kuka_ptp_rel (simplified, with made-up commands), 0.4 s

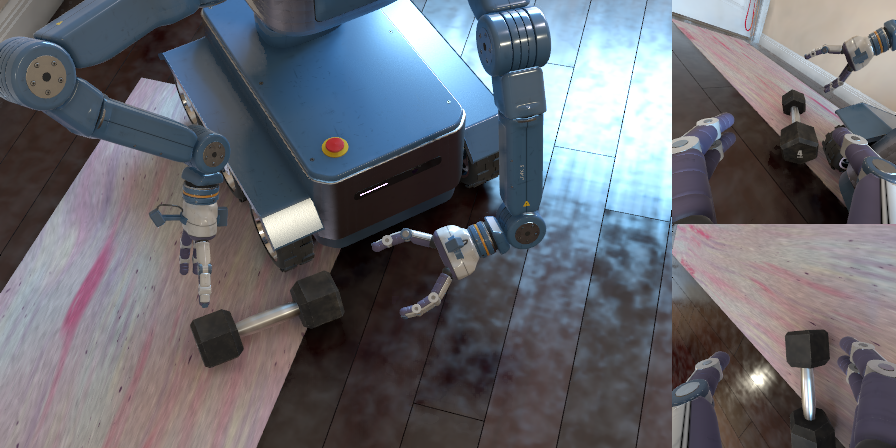R joints 115 71 138 5 69 112, 321 -412 196, 42 -37 -83, -87 8 -48, 122, tips 0 -70 146, 12 69 147, -12 69 147. L joints 79 -13 60 -95 73 131, 467 -107 172, -18 -95 -26, -93 8 35, 109, tips 0 63 146, 12 -62 147, -12 -62 146. Torso joints 156. Camera 1329 -561 1575, -57 24 -79, 45 89 -6

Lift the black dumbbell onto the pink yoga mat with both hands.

R: PTP_REL {A1 0.01, A2 0.12, A3 0.00, A4 -0.06, A5 0.01, A6 -0.07}
R: GRIP(122.1)
L: PTP_REL {A1 0.50, A2 0.02, A3 0.41, A4 0.01, A5 0.10, A6 0.06}
L: GRIP(108.3)
